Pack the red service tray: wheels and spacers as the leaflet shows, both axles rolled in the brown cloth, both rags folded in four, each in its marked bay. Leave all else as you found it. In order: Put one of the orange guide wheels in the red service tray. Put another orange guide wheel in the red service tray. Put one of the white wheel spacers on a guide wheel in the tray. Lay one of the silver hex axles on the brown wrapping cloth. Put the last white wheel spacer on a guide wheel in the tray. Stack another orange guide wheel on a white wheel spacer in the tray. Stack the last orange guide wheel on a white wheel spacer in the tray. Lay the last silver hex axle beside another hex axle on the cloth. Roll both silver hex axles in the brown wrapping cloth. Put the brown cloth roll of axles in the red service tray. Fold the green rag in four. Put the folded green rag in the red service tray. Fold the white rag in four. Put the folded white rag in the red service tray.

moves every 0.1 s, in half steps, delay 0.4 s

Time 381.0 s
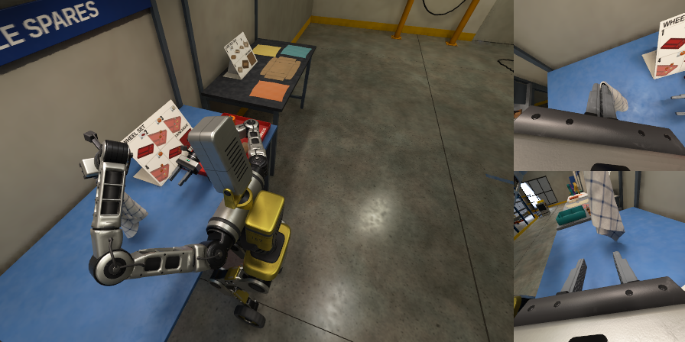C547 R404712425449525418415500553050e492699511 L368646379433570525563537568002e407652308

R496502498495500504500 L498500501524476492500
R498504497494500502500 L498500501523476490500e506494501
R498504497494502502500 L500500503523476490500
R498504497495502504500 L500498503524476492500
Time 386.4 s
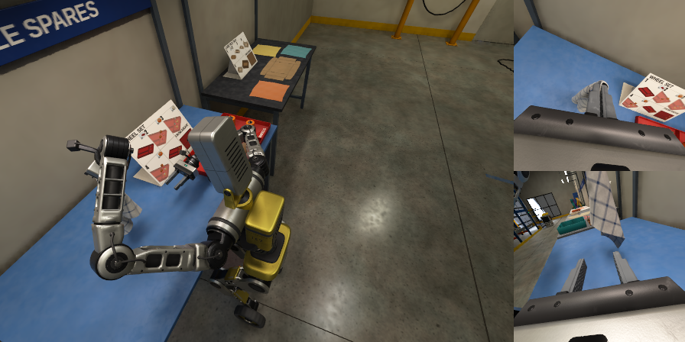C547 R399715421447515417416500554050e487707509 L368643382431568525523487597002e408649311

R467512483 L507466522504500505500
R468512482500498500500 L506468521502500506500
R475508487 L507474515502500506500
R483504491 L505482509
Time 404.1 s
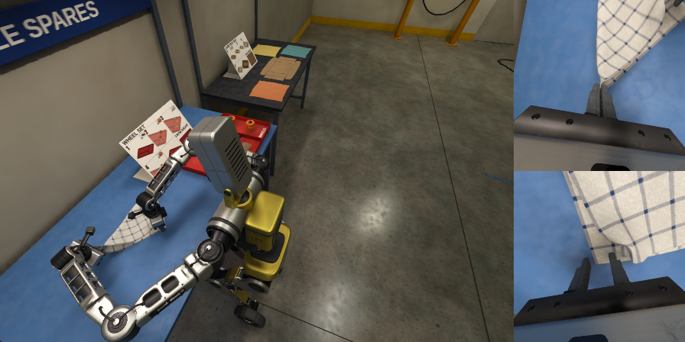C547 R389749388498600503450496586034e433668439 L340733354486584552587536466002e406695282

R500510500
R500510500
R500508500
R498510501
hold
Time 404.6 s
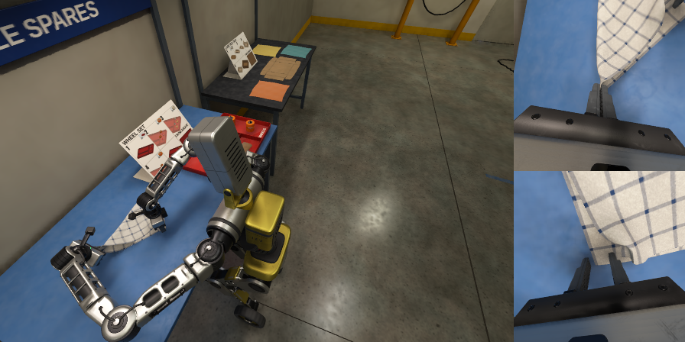C547 R389750388498600504450496586034e433668438 L340733354485584552587536466002e406695283

R500508500
hold
hold
hold
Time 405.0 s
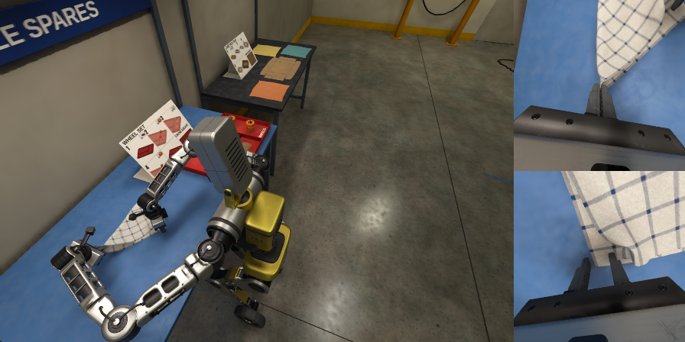C547 R389751388498600503450496586034e432669438 L341732354485584552587536466002e406695283

R498506501500500500497
R498506504
R496506508501500502500
R495506509504500502497
R494506512504500502500
R494504512504500502497
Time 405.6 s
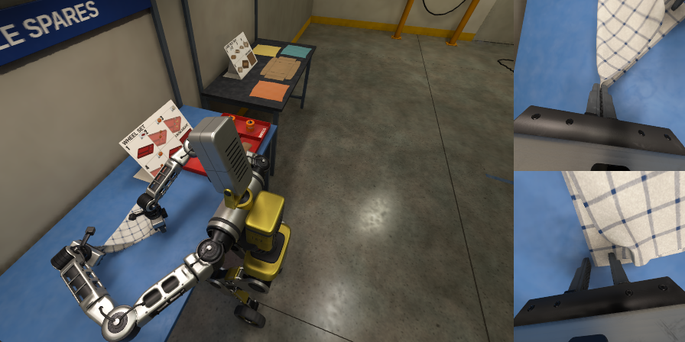C547 R389751388498600503450496586031e432669439 L341733354485584552587536466002e406695283

R493504513
R493504513504500502497
R493506513
R495504509504500502497
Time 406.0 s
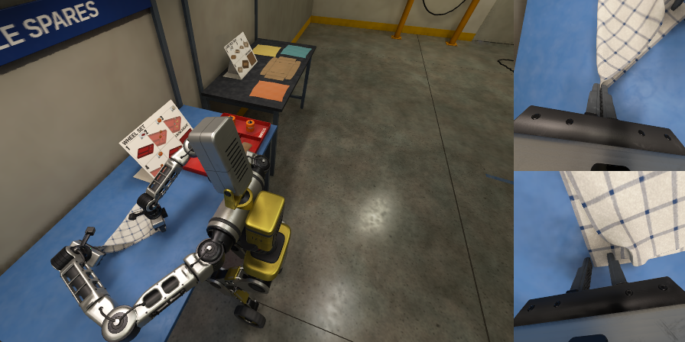C547 R389751389497600504450495586026e432669439 L341732354485584552587536466002e406695282

hold
R496506505502500503497
hold
R496506505501500502497
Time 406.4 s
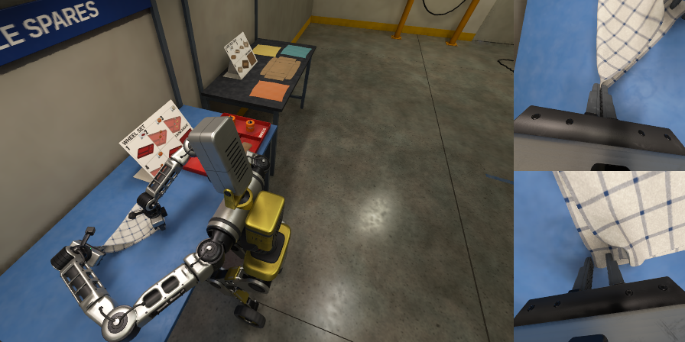C547 R388751391497600505450494586022e432669439 L341732354485584552587536466002e406695283

hold
R496506505503500500497
hold
R496504505501500502497
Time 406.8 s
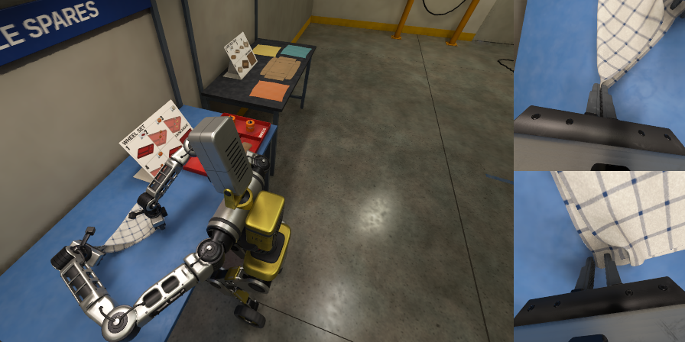C547 R388751391496600506450493586017e433668439 L341732354485584552587536466002e406695283

hold
R498506504500500500497
hold
R500506500502500499497
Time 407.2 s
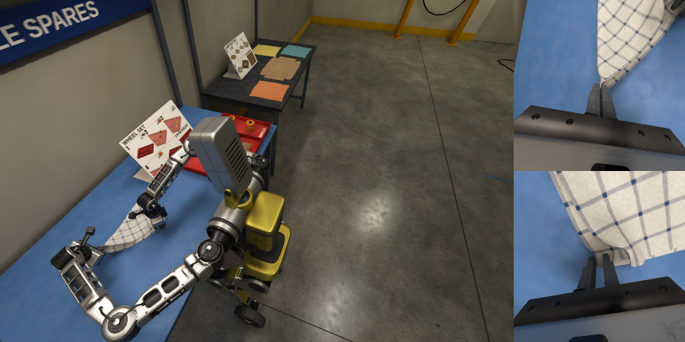C547 R388751391496600506450493586012e432668439 L341732354485584552587536466002e406695283

R500500500500500500500
R500502500
R500504500500500500500e496508505
Re495510504
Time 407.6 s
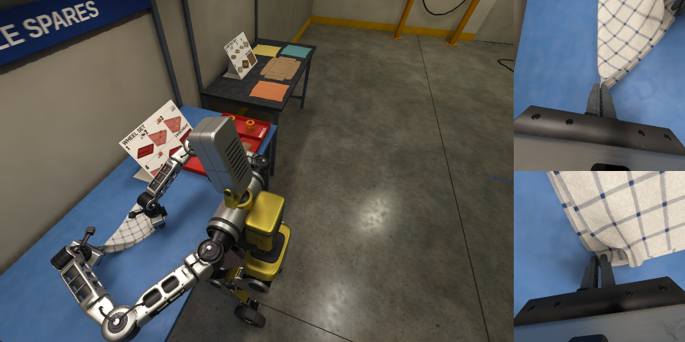C547 R387751391496600506450493586002e433668439 L341732354485584552587536466002e406695283

hold
hold
R501494502500498500500 L503494500501494494500
R504484505500496503500 L504488499501486489500
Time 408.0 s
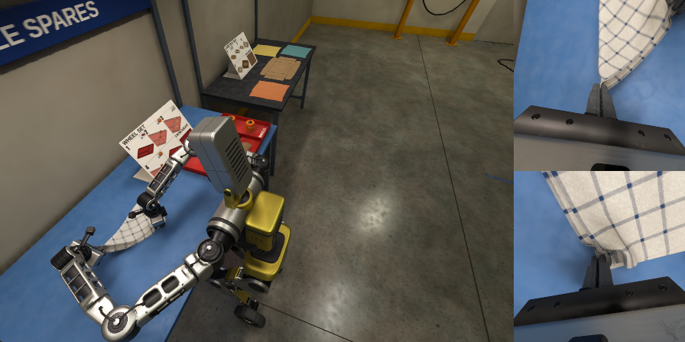C547 R387751391496600506450493586002e432669439 L341732354485584552587536466002e406695283

R504472505498492504500 L507480500502478486500
R504464505498490504500 L510476500503472485500
R505462506500490503500 L510476500502470483500
R505462506501490504500 L510476500504470482500
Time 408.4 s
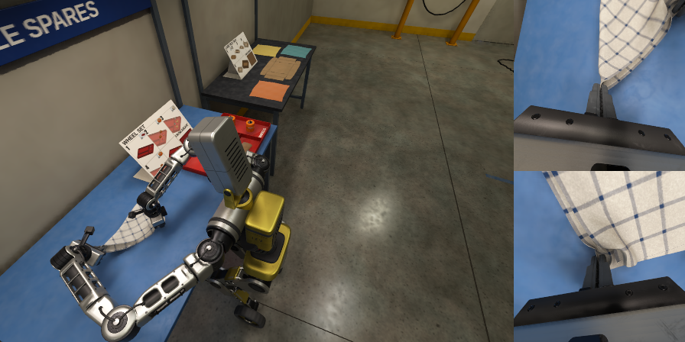C547 R388750392496600506449492586002e432669440 L341732354486585551589533469002e406695283

R505462506499490506500 L511476501504470482500
R506462508498490504500 L513474500502468483500
R505462506500490503500 L510476500502468483500
R505462506501490504500 L510476500503470485500
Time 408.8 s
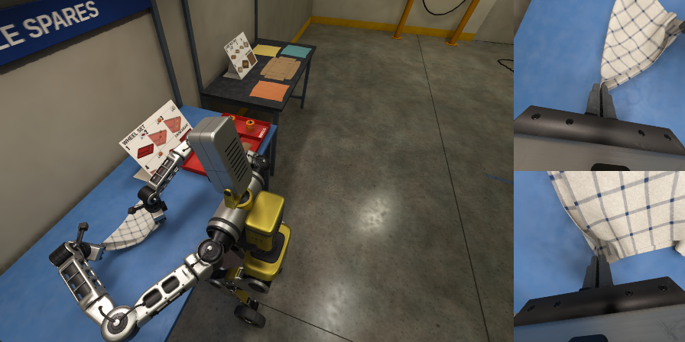C547 R389743393492600505443491582002e435664443 L343727354486585550597523489002e406694282

R505462506501490504500 L510476500505470484500
R505462506501490504500 L512474499505470484500
R505464506501490504500 L513472500505470484500
R506462508501490504500 L514472499505468484500
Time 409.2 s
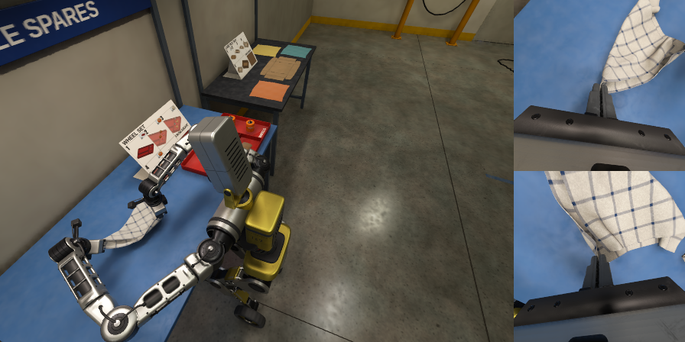C547 R390734394488599504437490577002e438659447 L345721354485586549599510513002e407692282

R506460508502492506500 L513470497506468485500
R506460508503492508500 L515470496506470485500
R506460508503490508500 L516470498506470485500
R507462510503490508500 L516468498506468485500
